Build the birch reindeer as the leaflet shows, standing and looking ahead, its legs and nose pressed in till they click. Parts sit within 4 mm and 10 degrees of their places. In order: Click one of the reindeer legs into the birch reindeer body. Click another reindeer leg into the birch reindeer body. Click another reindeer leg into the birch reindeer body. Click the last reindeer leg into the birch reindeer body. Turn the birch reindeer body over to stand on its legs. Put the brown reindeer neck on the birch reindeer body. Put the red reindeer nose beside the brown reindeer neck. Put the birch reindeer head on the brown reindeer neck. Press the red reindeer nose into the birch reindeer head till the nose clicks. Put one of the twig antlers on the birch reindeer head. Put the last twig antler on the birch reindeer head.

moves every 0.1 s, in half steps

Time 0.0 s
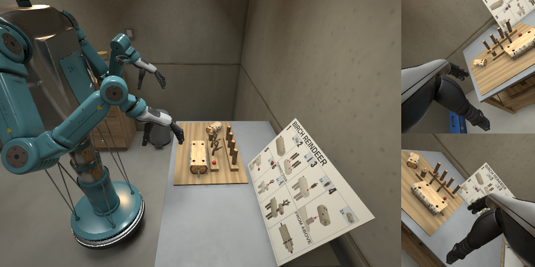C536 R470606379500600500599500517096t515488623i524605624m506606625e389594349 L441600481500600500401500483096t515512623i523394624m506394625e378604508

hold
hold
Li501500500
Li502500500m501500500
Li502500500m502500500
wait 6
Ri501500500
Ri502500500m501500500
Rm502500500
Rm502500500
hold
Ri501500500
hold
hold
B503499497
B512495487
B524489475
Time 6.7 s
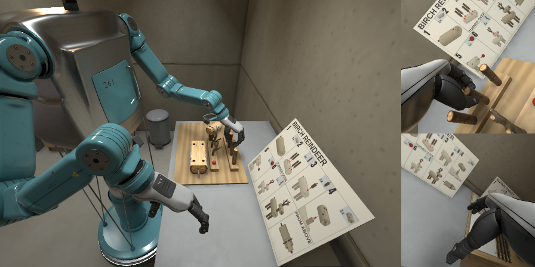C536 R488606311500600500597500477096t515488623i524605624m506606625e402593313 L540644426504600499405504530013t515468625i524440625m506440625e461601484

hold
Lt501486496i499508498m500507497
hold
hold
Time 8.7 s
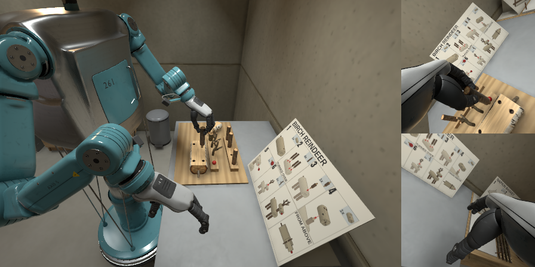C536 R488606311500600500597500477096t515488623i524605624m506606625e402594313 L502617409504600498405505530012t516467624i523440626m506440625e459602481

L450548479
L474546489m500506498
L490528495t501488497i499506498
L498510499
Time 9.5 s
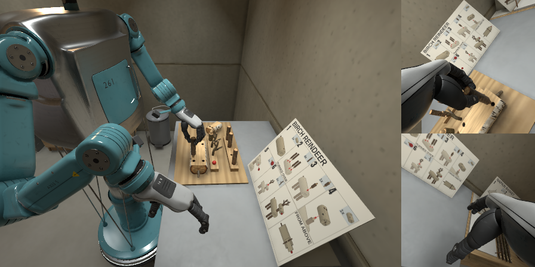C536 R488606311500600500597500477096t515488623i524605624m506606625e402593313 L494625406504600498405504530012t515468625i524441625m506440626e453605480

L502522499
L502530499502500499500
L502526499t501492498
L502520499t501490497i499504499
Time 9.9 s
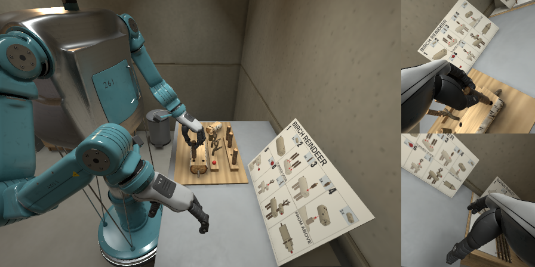C536 R488606311500600500597500477096t515488623i524605624m506606625e402593313 L495630406504600499405504530013t515468625i524440625m507440625e452606481

L500516500i499505499
L500514500m499505498
L500514500t501490497
L500512500
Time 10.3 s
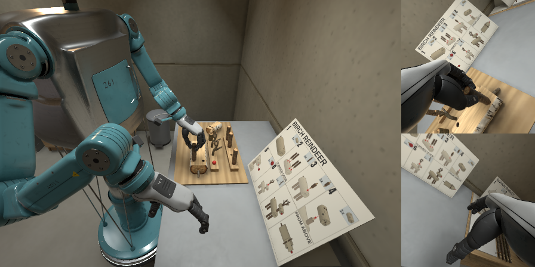C536 R488606311500600500597500477096t515488623i524605624m506606625e402593313 L495633405504600499405504530012t516467624i524440626m506440625e451606482

hold
Lt500491498
hold
hold
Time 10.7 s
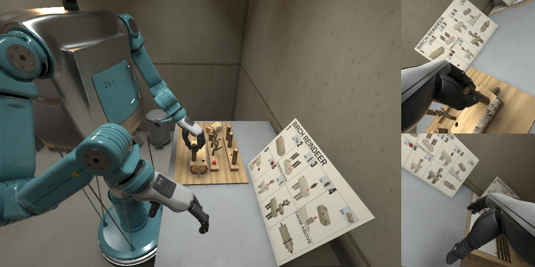C536 R488606311500600500597500477096t515488623i524605624m506606625e402593313 L495634405504600499405504530012t515468625i524440626m506440625e451606482

Lt502483494i499509497m500508496
Lt503472488i498514494m500514493
L501502502t504467485i497516493m499516492
L501506502t504466484i496517492m499517491
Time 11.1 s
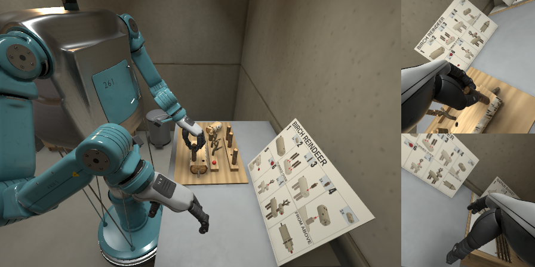C536 R488606310500600500597500477096t515488623i524605624m506606625e402593313 L495634406504600499405504530010t515466624i524441625m506440625e451606482

L500508500i496518493m499518491
L500510500i497519492
L500510500m501516492
L501514502t503469486m503512494
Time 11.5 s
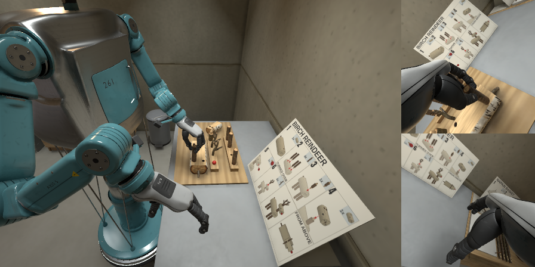C536 R488606311500600500597500477096t515488623i524605624m506606625e402593313 L495635405505600499405505530005t516464623i527440626m503446623e450606482

L501516502t503472487m502509495
L498520501t501474489i493517494m501508496
L498522501t501477490i492516494m501507497
Lt501478491i493513495m501508496
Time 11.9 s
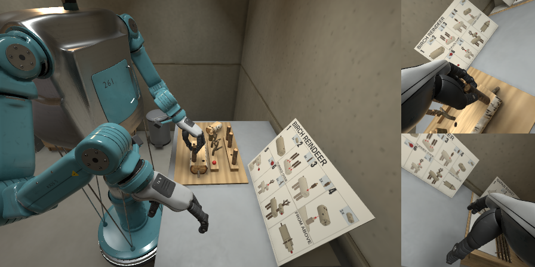C536 R488606311500600500597500477096t515488623i524605624m506606625e402593313 L495636406505600498405506530006t517464623i528439626m505445623e450606483

L500520500501500502500t501479492
hold
Lt501476490i496517494
L498516499t501481493i497513496m500506498
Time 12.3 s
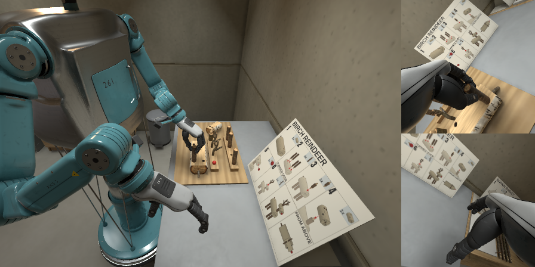C536 R488606311500600500597500477096t515488623i524605624m506606625e402593313 L495636406506600498405506530008t517465624i525438626m505446622e450606483

L498508499t500493498i499504499m500502499
L498498499t500501500i500499500m500499500
L499496498t500501500i500499500
Lt500501500i500498500m500498500
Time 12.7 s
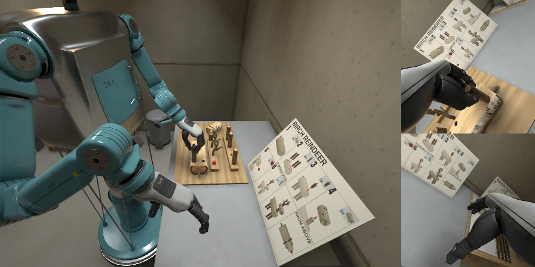C536 R488606310500600500597500477096t515488623i524605624m506606625e402594313 L495636406505600499405505530012t517467624i526436627m505445623e450607483

L499498498500502500500t500501500i500498500m500497500
L499494498t500505500i499495500m500493501
L502474499t499512500i499491499m501485502e514494498
L504450501t499516500i499488499m501478502e523492491
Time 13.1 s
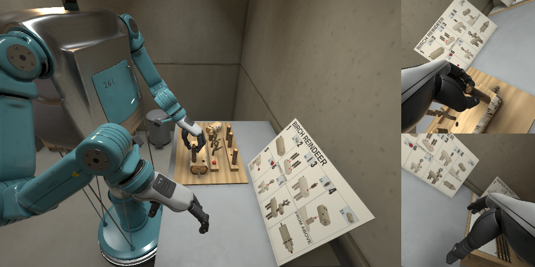C536 R488606310500600500597500477096t515488623i524605624m506606625e402593313 L495633406505600499405505531024t517473624i525431626m505436624e451606482

L520436503t499516500i499487499m501481501e531486485
L540436503t499510500m500490500e539482483
L567454508m500497500e543476490
L588480510i500499500e543474496
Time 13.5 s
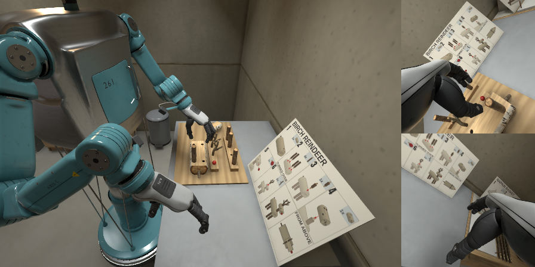C536 R488606310500600500597500477096t515488623i524605624m506606625e402594313 L503621407505600499405505531054t515488624i524418625m506418625e458602480

L599498511e541474499
L599510511e537476500
L597518512e533476499
L595524512e530476496
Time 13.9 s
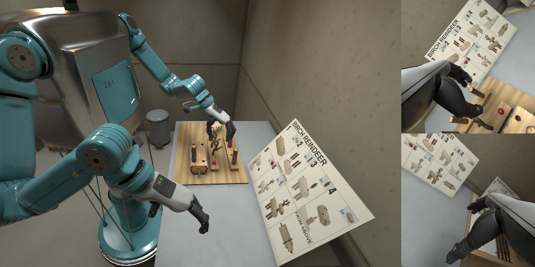C536 R488606311500600500597500477096t515488623i524605624m506606625e402593313 L523622409504600499405504531055t515488624i524418625m506418625e467597479

L588534510e527480492
L576542510499498498500
L552544506
L528540502
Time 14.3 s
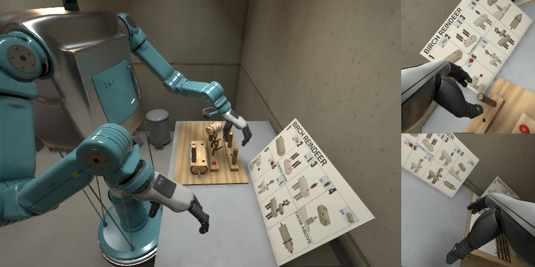C536 R488606311500600500597500477096t515488623i524605624m506606625e402594313 L539630411504600499405504530055t515488624i524418625m506418625e471594477

L509526502
L501512502
hold
hold
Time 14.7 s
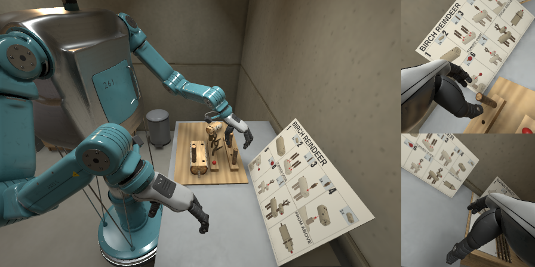C536 R488606311500600500597500477096t515488623i524605624m506606625e402594313 L540634411505600499405505530055t515488624i524418625m506418625e471594477

hold
L499526498t500494500i500506500m500505500
L499550498t500488500i500511500m500511500
L499554498t500488500i500512500m500512500
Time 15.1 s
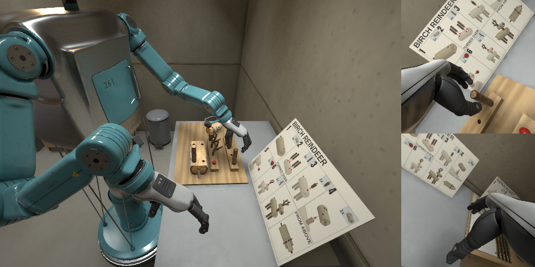C536 R488606310500600500597500477096t515488623i524605624m506606625e402594313 L540640411504600499405505530039t515481624i524426625m506426625e469595476

L500542500t500489500i500512500m500512500
L500524500t500490500i500512500m500512500
Lt500490500i500506500m500505500
Lt500496500i500505500m500505500
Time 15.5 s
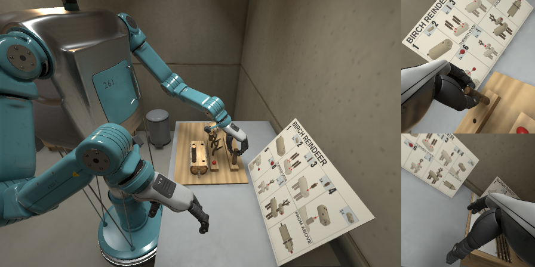C536 R488606311500600500597500477096t515488623i524605624m506606625e402594313 L540644411505600499405505530016t515469625i524438626m506437625e468596475

Lt500496500i500503500m500503500
Lt500498499i499503499m500502499
Lt501491497i499504498m500503498
Lt501486495i499506497m500505497
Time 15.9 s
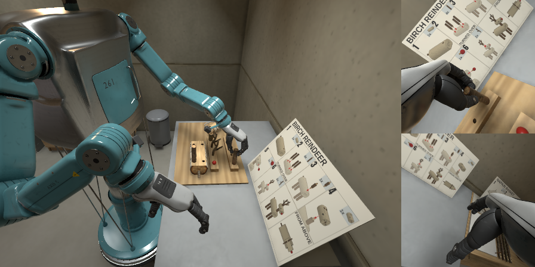C536 R488606311500600500597500477096t515488623i524605624m506606625e402594313 L540644411505600499405505530013t515467624i524440625m506439625e468596475

Li499506498
Lt501492498i499505499m500504499
hold
hold
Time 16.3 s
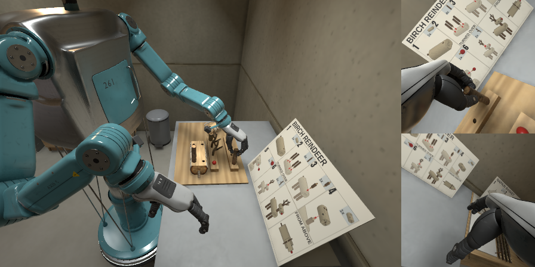C536 R488606311500600500597500477096t515488623i524605624m506606625e402594313 L540644411505600499405505530013t515467624i524440625m506439625e468596475

L500486500
L500470500
L500460500
L499454502501500502500
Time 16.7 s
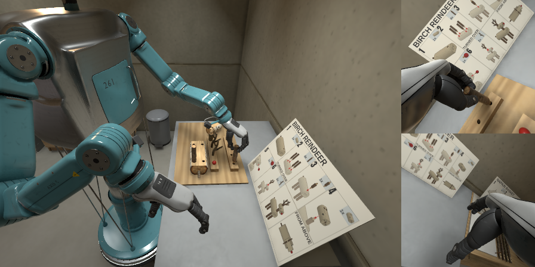C536 R488606311500600500597500477096t515488623i524605624m506606625e402594313 L540638411505600499405505530013t515467624i524440625m506439625e469595476

L493438506
L484424509
L464418519t501490497e507494531
L446422528t501489497m500505498
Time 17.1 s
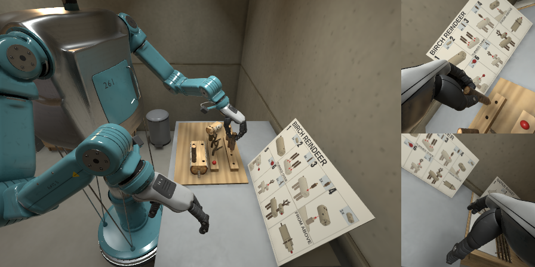C536 R488606310500600500597500477096t515488623i524605624m506606625e402594313 L535622414505600499405505530012t515467624i524440625m506439625e471594480

L429438537t501487496i499506498m500506498
L418456542
L411474546m499506497
L407488547501500502500
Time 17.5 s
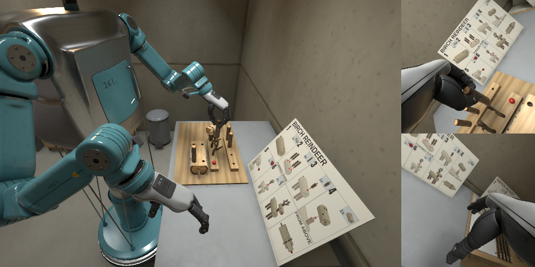C536 R488606310500600500597500477096t515488623i524605624m506606625e402594313 L518614422505600498405505530012t515467624i524440625m506440625e466597490

L408504549
L407516547
L415532543e442514560
L426542538e442508558
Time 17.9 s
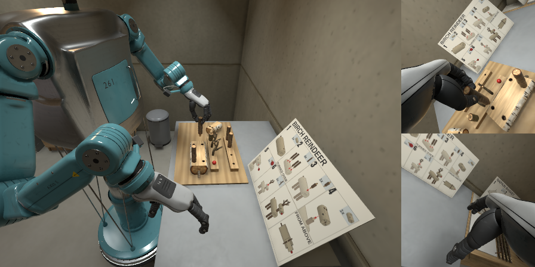C536 R488606311500600500597500477096t515488623i524605624m506606625e402594313 L500618432504600499405505530012t515467624i524440625m506440625e454601502

L449548527e451504545
L473544514
L489528505
hold
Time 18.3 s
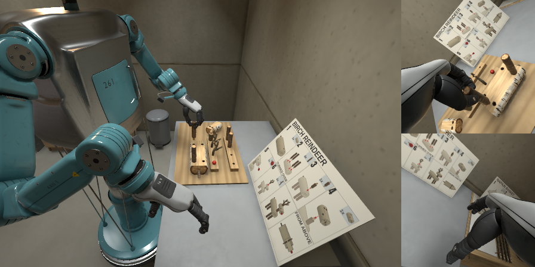C536 R488606310500600500597500477096t515488623i524605624m506606625e402593313 L494625435504600499405504530012t515467624i524440625m506440625e447601509

L500502500
hold
hold
L499514496498500501500
L499528496496500499500
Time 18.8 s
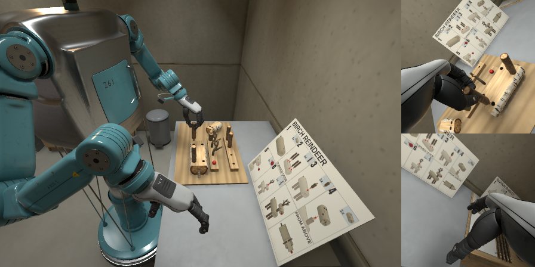C536 R488606310500600500597500477096t515488623i524605624m506606625e402593313 L494627434504600498405504530012t515467624i524440625m506440625e446602509

L497532497
L498526499498500499500
L500518500
L500516500
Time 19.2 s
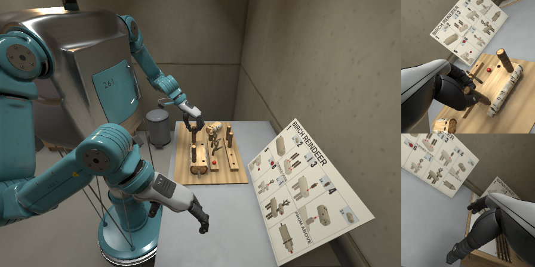C536 R488606310500600500597500477096t515488623i524605624m506606625e402593313 L494632434505600496405505530012t515467624i524440625m506440625e443602510

L500514500
L500512500
L500508500
hold
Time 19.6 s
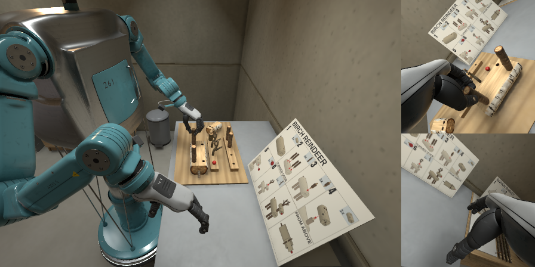C536 R488606311500600500597500477096t515488623i524605624m506606625e402593313 L494634434504600496405505530012t515467624i524440625m506440625e442602510

hold
hold
Lt502477491i498512496m500510496
Lt504465483i497518492m499516492
L500502500t505463480i496519491m499518491
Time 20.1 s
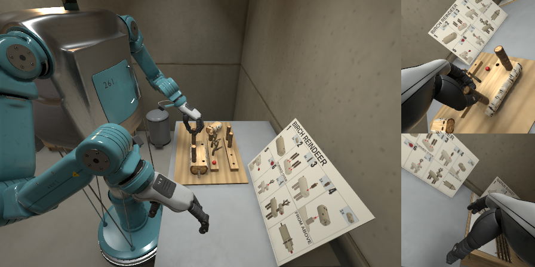C536 R488606311500600500597500477096t515488623i524605624m506606625e402593313 L494634434505600496405505530009t515465623i525442625m505439625e442602510

L500506500t505463481i495519492m499519491
L500508500m501520490
L500510500t504470486i497517493m503516492
L501510502t502477490i498516494m506512495
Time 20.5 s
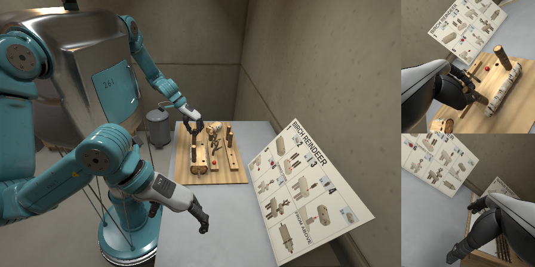C536 R488606310500600500597500477096t515488623i524605624m506606625e402593313 L494635434505600496405506530007t516463623i524440625m502441625e442602510

L501514502t502473487i498518492m505513493
L499518502t501470486i496519492m502517492
L498520501t502468484i496520491m500519490
L499520502t501469485i495519492m500518491
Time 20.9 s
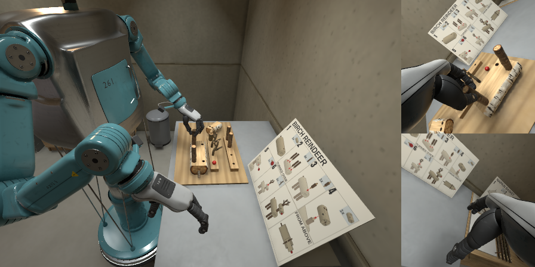C536 R488606310500600500597500477096t515488623i524605624m506606625e402593313 L494636433505600496405507530007t515463623i526443625m502440625e441602510

L501520502t504469484i496517493
Lt505469484
hold
L501518502
L500516500t502475489i495512495m498514493
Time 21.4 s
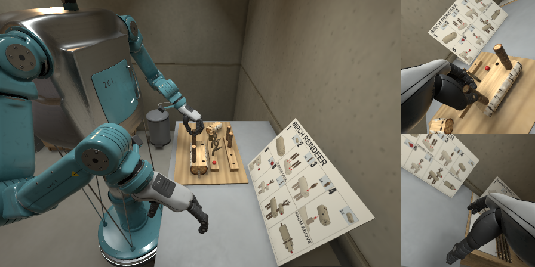C536 R488606311500600500597500477096t515488623i524605624m506606625e402593313 L494636434506600496405507530008t517464623i527443625m507438625e441602510

L500508500t500491497i498504499m499505498
L501498502t500501500i500499500m501500500
L502496501t500501500m501499500
Lt500501500i500498500m501498500
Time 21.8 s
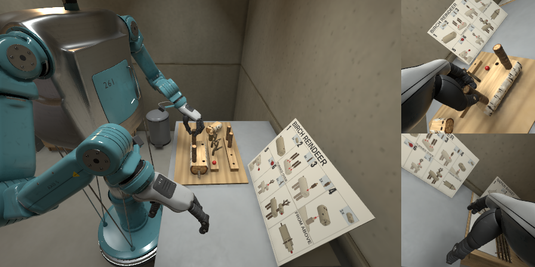C536 R488606310500600500597500477096t515488623i524605624m506606625e402594313 L494635434505600496405505530013t517467624i527441625m507437626e441603510

Lt500501500i500498500m500498500
L500496500t500505500i500493500m500495500
L500474500t499513500i499487499m500490499
L504450501t498520500i499484500m499486499
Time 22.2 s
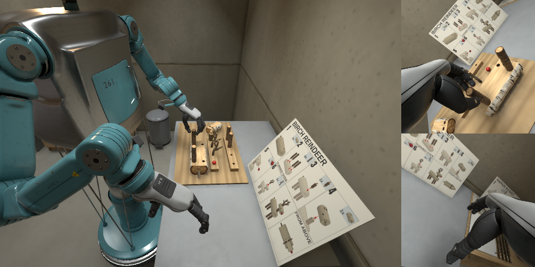C536 R488606311500600500597500477096t515488623i524605624m506606625e402593313 L494632434505600496405506530031t517476624i527430625m507429625e442602510

L520434503i498485501m499487500e540490493
L539434505
L567456510502500501500t500503500i498496500
L587480513t500501501
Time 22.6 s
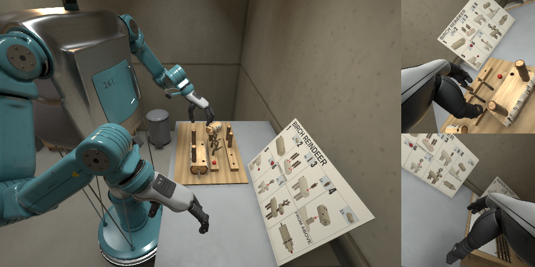C536 R488606311500600500597500477096t515488623i524605624m506606625e402594313 L504621436504600497405505530055t515488624i524419626m506418625e451600508

L598498514
L599508513
L598518514
L594524515501500498500
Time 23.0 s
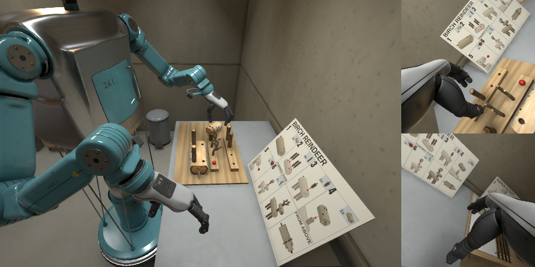C536 R488606311500600500597500477096t515488623i524605624m506606625e402594313 L525623439504600498405504530055t515489625i524419625m506418625e460596506

L587534515
L576542511502500499500
L550544508
L526542503
